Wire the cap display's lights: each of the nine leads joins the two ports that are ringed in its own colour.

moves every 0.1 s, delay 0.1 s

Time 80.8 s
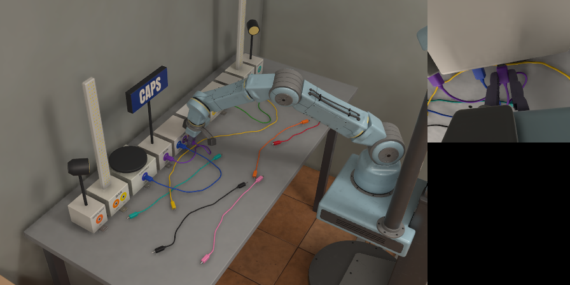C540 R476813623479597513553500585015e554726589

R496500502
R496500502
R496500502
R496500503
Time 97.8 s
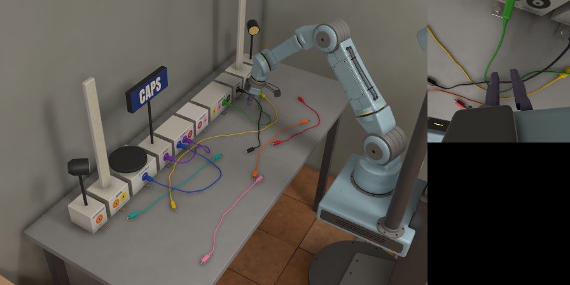C540 R534805671476597501501500600019e595701632

R501504448499482500500
R501503448499482500500
R501504449500483500500
R501505449500483500500
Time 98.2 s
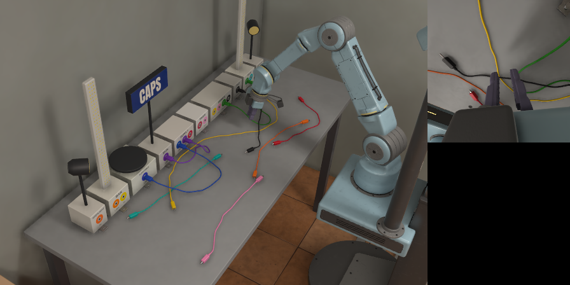C540 R534807649477597494474500597019e597697626

R501507453500483500500
R501507457500484500500
R501507464500486500500
R501506472499489500500
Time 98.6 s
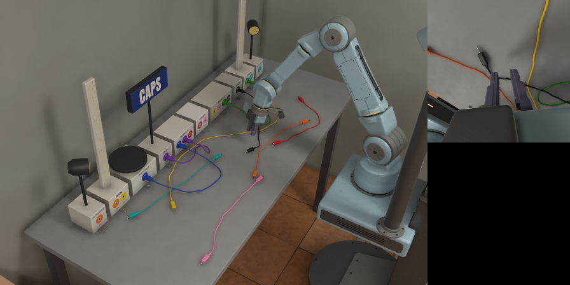C540 R535809629479597489451500587019e595696622

R501505481499493500500
R500504488500495500500
R500502494
hold
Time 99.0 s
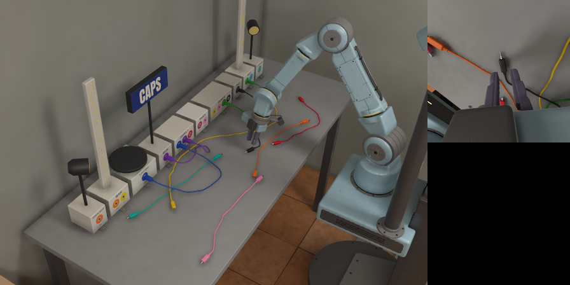C540 R535811621480597486443500582019e594696621

hold
hold
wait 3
R499506500500500500503
R499513501
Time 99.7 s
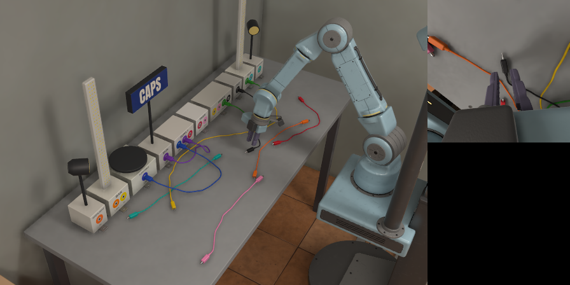C540 R535811621480597486442500582019e594696621

R500518502
R501519501
R500516501
R500511500
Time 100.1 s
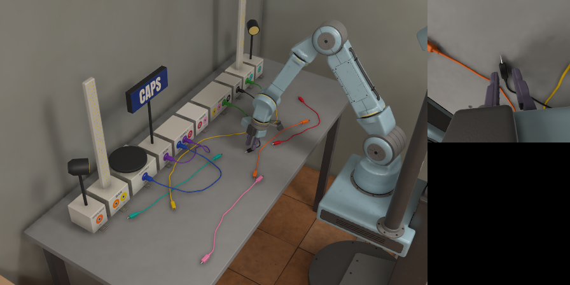C540 R535819621481597486442500582022e589701625

R500505500
R500502500
hold
hold
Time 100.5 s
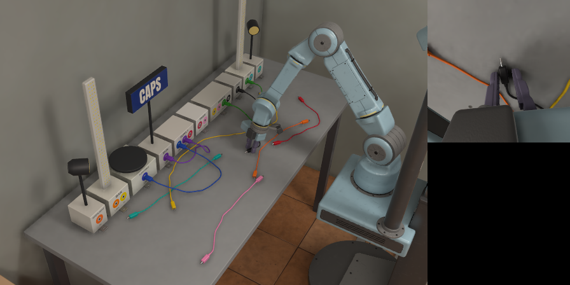C540 R535821621480597486442500582022e588702625

R500500500500500500478
hold
hold
hold
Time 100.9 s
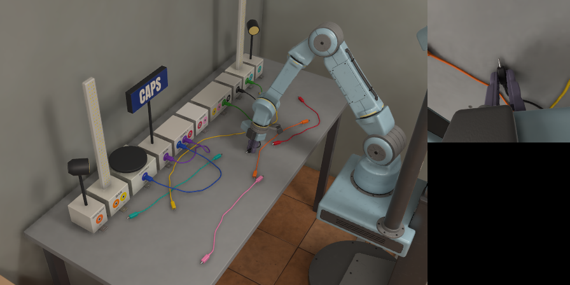C540 R535821621480597486442500582012e588702625

hold
hold
hold
hold
R500491503500501500500
